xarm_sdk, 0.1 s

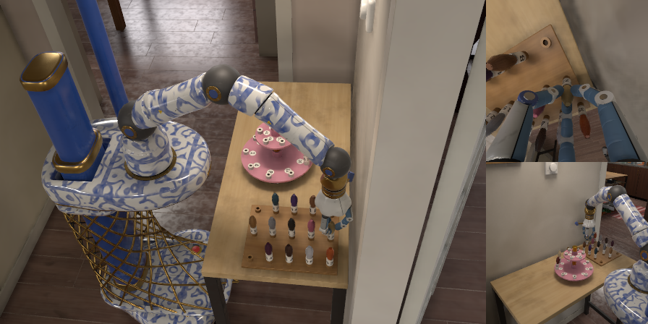R 612 -169 898, 0 1 -100, 56 -83 0, 14, tips 0 -14 147, 13 8 147, -14 8 147. Base. Camera 601 -1028 2070, -16 67 -73, 99 15 -9
arm.set_servo_cartesian([612.2, -169.2, 898.1, -179.8, -0.4, 34.0])
arm.set_gripper_position(84)
arm.move_thumb(0.0, -14.3, 147.0)
arm.move_index(12.8, 7.5, 147.0)
arm.move_middle(-14.0, 7.9, 146.7)
base.move(0.0, 0.0, 0.0)

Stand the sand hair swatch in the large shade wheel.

arm.set_servo_cartesian([611.9, -168.9, 898.2, -179.9, -0.4, 34.0])
arm.set_gripper_position(3)
arm.move_thumb(0.0, -5.9, 142.5)
arm.move_index(2.3, 1.0, 140.8)
arm.move_middle(-3.4, 2.2, 140.3)
base.move(0.0, 0.2, 0.0)
